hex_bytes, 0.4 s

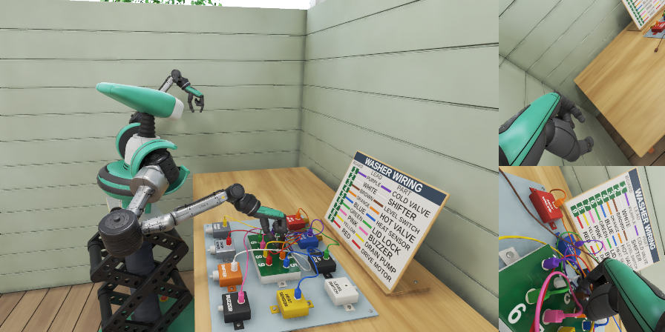R 96 527 803, 28 90 -34, 91 -14 39, 1, tips 10 35 124, 17 57 127, 6 45 63, -10 43 56, -22 42 51. L -298 214 1646, 0 100 -1, -100 0 2, 16, tips 15 -25 124, 16 -68 125, 7 -43 74, -10 -40 65, -21 -39 60. Base. Camera 594, 0 32 95, 100 0 0

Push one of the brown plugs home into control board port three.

81D7E98317E47F480EFFF800800800800800800800800800800800800800800800800800800800800800D6C800800800800800800800800800800800800800800800800800800
